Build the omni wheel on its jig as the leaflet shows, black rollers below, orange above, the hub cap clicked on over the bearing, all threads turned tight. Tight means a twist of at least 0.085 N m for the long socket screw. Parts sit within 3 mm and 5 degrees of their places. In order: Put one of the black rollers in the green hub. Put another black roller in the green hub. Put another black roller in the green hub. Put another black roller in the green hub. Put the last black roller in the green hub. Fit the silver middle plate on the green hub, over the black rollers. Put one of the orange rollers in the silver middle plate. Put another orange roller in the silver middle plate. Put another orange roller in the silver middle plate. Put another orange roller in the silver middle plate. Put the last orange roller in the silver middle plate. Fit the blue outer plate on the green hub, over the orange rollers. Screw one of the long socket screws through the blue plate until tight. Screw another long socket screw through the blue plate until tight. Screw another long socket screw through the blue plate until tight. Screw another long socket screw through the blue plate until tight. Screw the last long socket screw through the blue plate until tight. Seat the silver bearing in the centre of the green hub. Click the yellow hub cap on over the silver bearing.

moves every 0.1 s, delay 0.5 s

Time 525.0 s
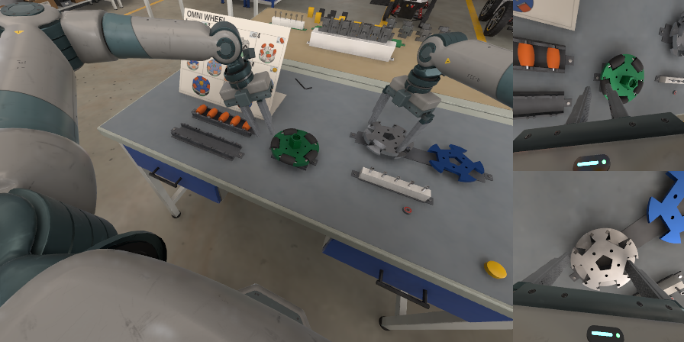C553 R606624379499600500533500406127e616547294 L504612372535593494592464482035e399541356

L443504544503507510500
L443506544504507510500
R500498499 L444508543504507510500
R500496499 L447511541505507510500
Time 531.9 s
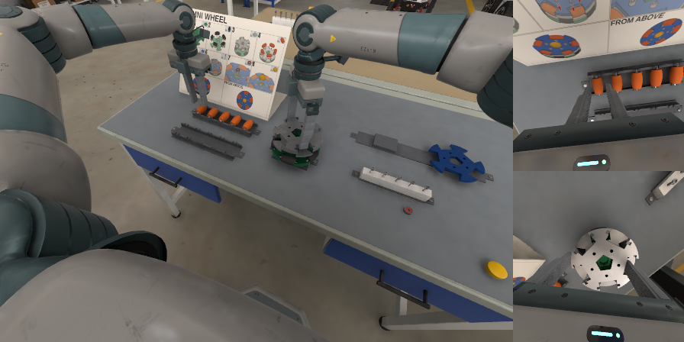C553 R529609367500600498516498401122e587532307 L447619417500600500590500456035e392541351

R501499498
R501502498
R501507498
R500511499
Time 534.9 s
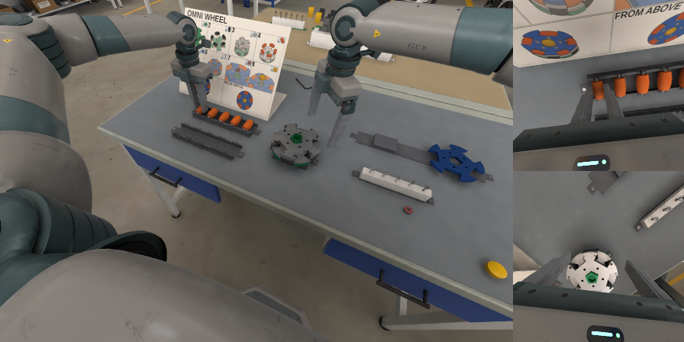C553 R549605366500600501525501403128e604530300 L446626417500600500590500456025e393544352

R579507491500493499500 L500493499
R579509491500493500500 L501486498501500501500
R579510490500492500500 L504479496501499502500
R579511490500492499500e519510481 L514472491502498503500
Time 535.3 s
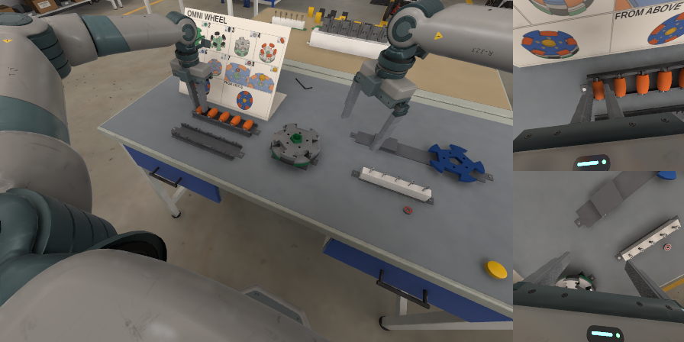C553 R576605363500600501534501406128e620531289 L446626417500600500590500456025e392544352

R578512490500492499500 L525467485502497504500
R575514491500493499500 L539467477502496505500
R571516491500493499500 L550469471502495506500e530480514
R560517493500494499500 L558473466502495507500e537479516
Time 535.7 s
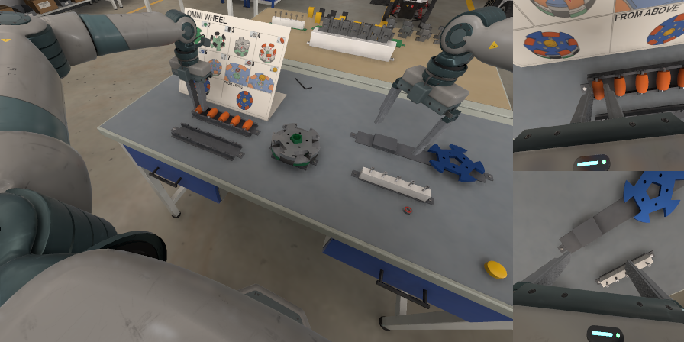C553 R603608360500600500542500409128e632535279 L446624417500600500590500456025e392543352

R548517494500495499500 L562476464502495507500e545478518
R531513496 L563481462502495507500e550480518
R518509497501498499500 L564484462502494506500
L565487462502494506500
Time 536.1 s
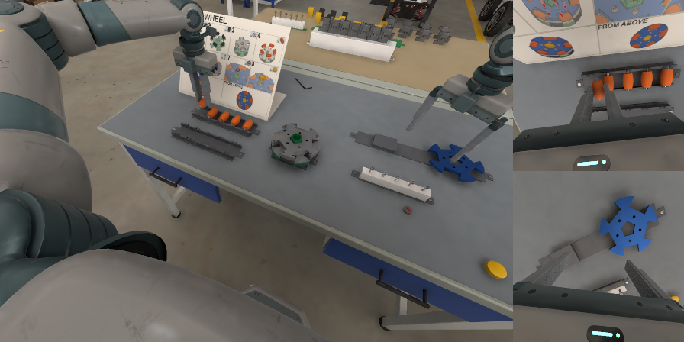C553 R630612358500600500550500414128e638538273 L453614413496600503591505458025e394539353

R503502498 L565488462502494506500
R500500499500500500500 L566490462502495507500e573487513
L566492461502495507500e576487509
L566493462502495507500e579489505
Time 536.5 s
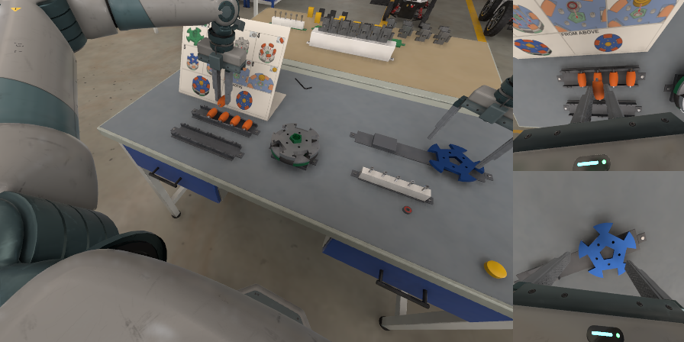C553 R647618356500600500556500417128e640543271 L473606402487599505592514464025e407532358

L565495461502495507500e580494501
R499498499 L565498462502495506500e581496496
L565502462501495506500
L562506464501494506500
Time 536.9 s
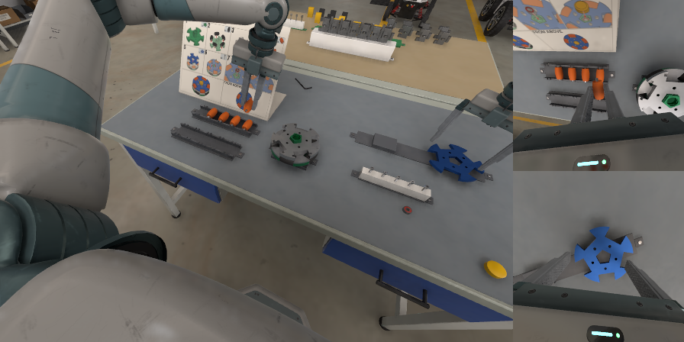C553 R649620356500600500556500417128e640544270 L495602389479598507593522471025e428527363

L557510467501495506500
L546514472502496506500
L535516479502497504500
L521515487501498502500
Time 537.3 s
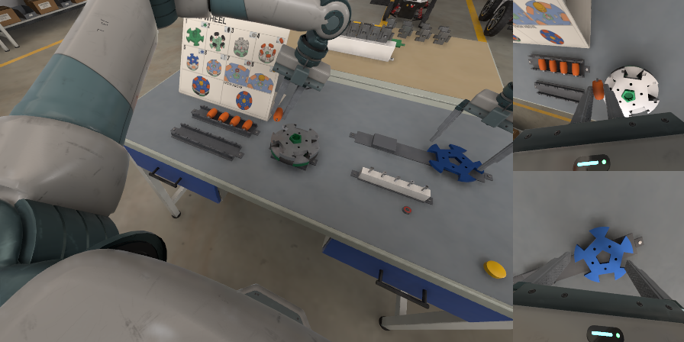C553 R649620356500600500556500417128e640544271 L518601377470595507592531478025e454523364

L510511493e518507495
L503506497500499500500e509503497
Le506501498
hold
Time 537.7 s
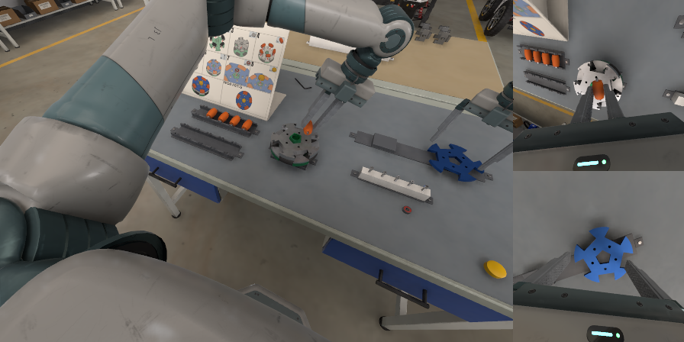C553 R649620356500600500556500417128e640544271 L538604366462592506591539484025e480525359

hold
hold
hold
R498498500 L497499500
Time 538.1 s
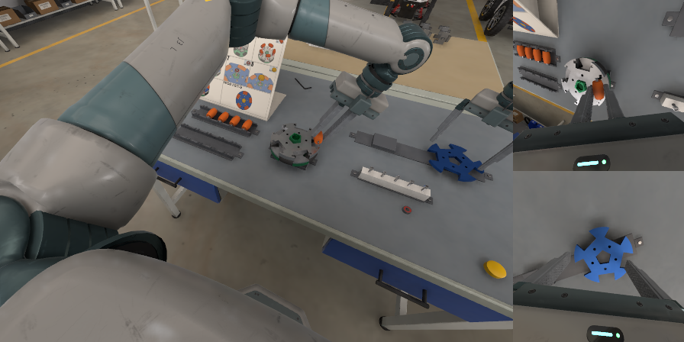C553 R649620356500600500556500417128e640544271 L544608362460591507590541486025e488528357

R497498500 L497499501
L497499501
R497498500
hold
hold
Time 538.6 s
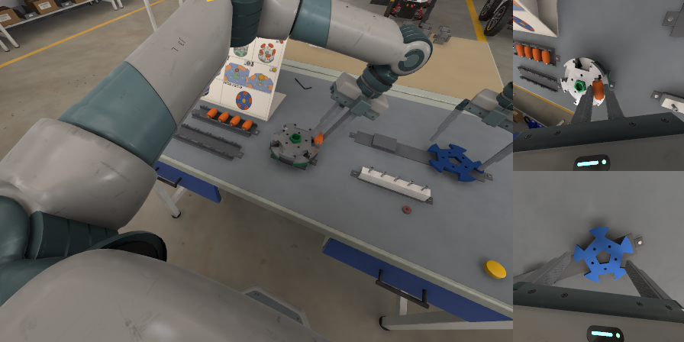C553 R649620356500600500556500417128e640544271 L544609362460591506590541487025e488528357

hold
L499500499
L499501500
L500503500
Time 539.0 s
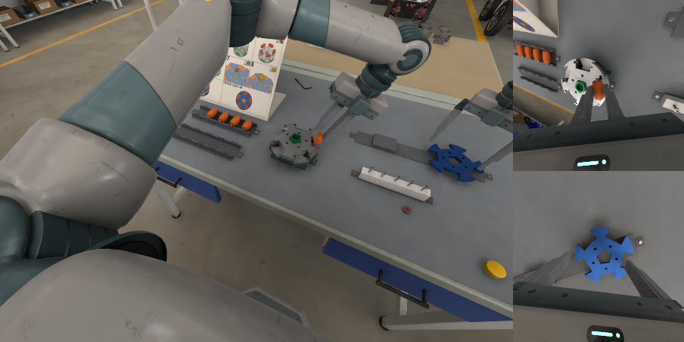C553 R649620356500600500556500417128e640544271 L544609362460591506590541487025e487528357

L499504500
L499506499
L499508499
L499510499
L499510500
L499508500
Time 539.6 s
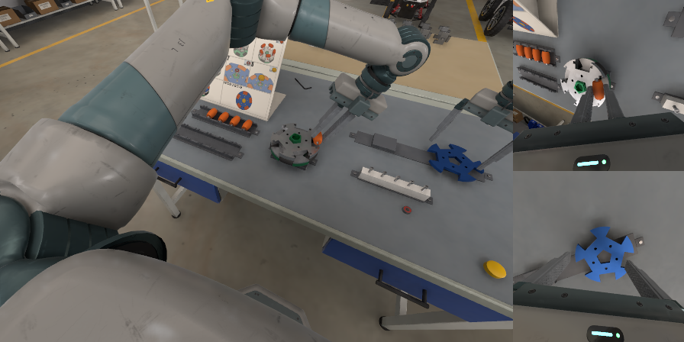C553 R648620356500600500556500417128e640544271 L544609363460591506590541487025e488528357

L499506500
hold
hold
hold
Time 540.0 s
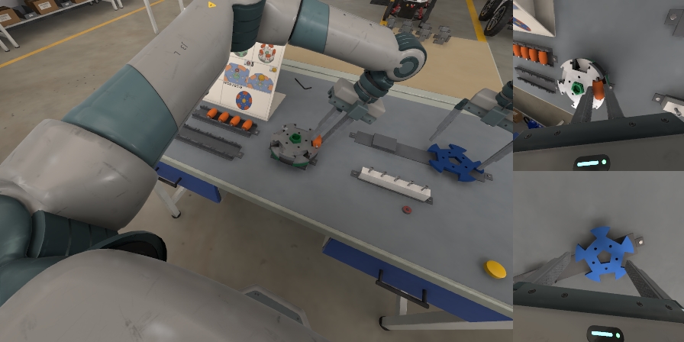C553 R648620356500600500556500417128e639544271 L544613362459591506590541486025e488530357

L498500499500500500510
hold
hold
hold
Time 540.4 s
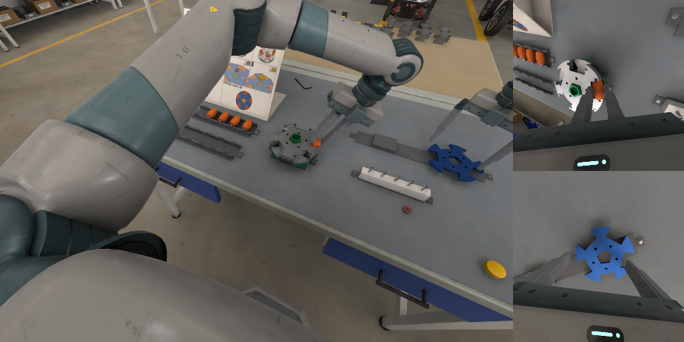C553 R648620356500600500556500417128e639544271 L544615363460591506590541487025e488532358

L499497499
L501495499
L502491499
L503486499500501499500
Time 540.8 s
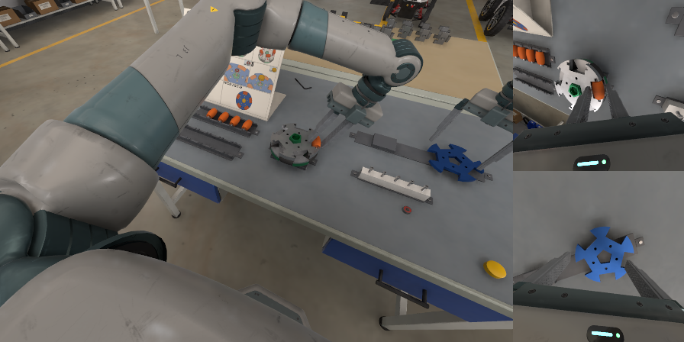C553 R648620356500600500556500417128e639544271 L544615363459591507590541487035e488532358

L498482503500501498500
L488480509499503496500
L472483518499504495500
L455487526499505493500e442492517
L442493532498505492500e429495518
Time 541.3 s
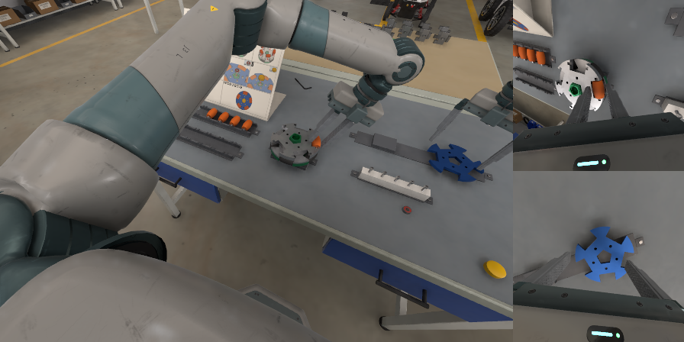C553 R648620356500600500556500417128e640544271 L544614362459591506590541487035e489531357

L435496536498506492500e421496515
L433500536498506492500
L432502536498506492500
L432503536498506493500
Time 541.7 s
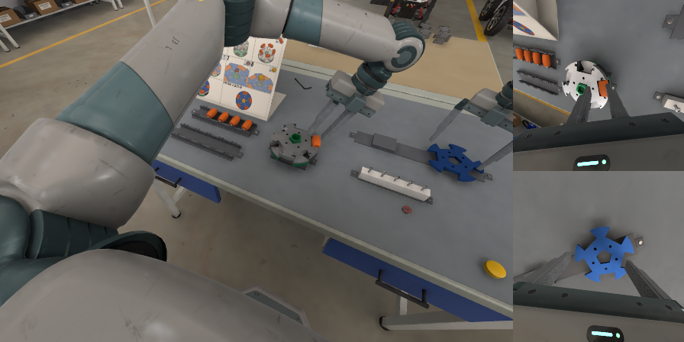C553 R648620356500600500556500417128e639544271 L541608365463593507591538484035e482528359

L432504536497506493500
L432506536497506493500e428514493
L433507536497506492500e431513489
L433509535498506492500e436514486
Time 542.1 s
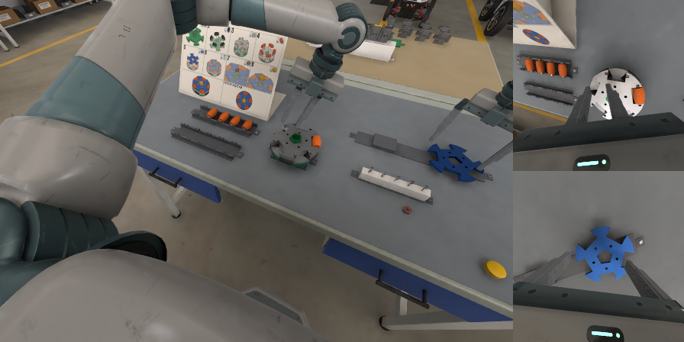C553 R649620356500600500556500417128e640544271 L522606377472596507593529477035e457526364

L433509535498506493500e441516484
L434511534498506493500e449517484
R500499499 L437513533497506493500e456517484
L445515529497506493500
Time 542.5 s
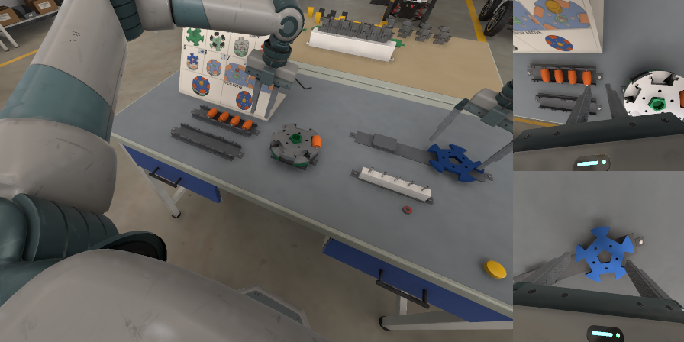C553 R649620356500600500556500417128e640544271 L499608389482598506593519469035e429530364

L455515523498505494500
L468513516499504496500
L481510509
L491506504
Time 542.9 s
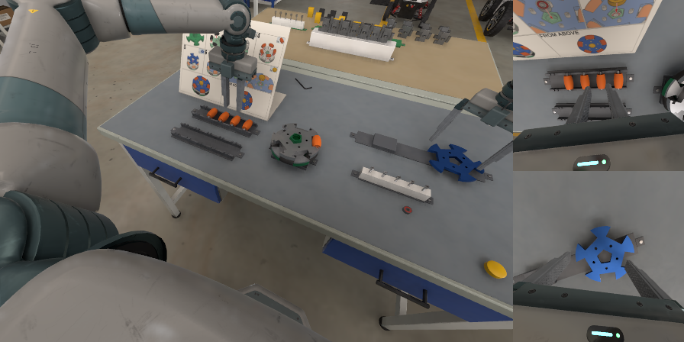C553 R649619356500600500556500417128e640544271 L476611402491600504592509462035e407535358

L497502501
hold
L500499499500500500500
hold
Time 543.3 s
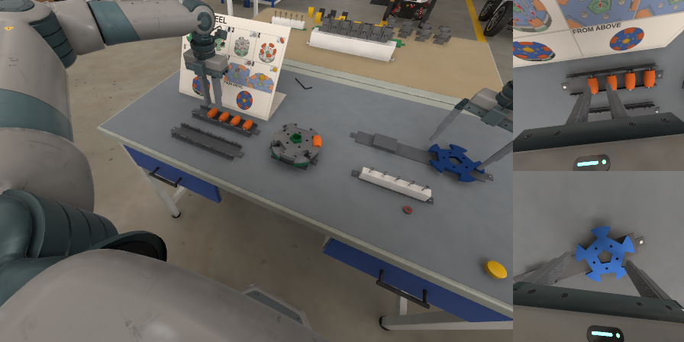C553 R649619356500600500556500417128e640544271 L459617411499600500590501456035e396540354

hold
L501501499
L502503498
L502505498
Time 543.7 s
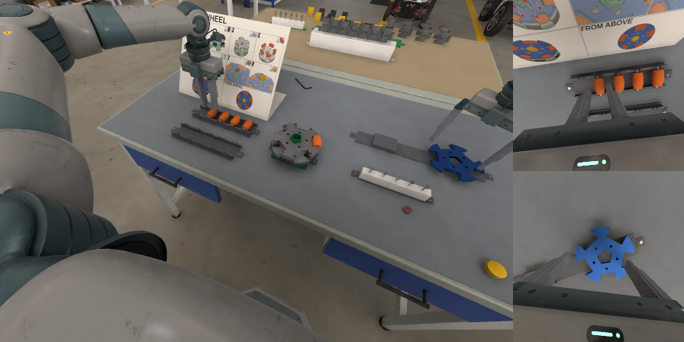C553 R649619356500600500556500417128e640544271 L457619412500600500589500455035e395541353

L501506498
L500510499
L500513499
L500512499
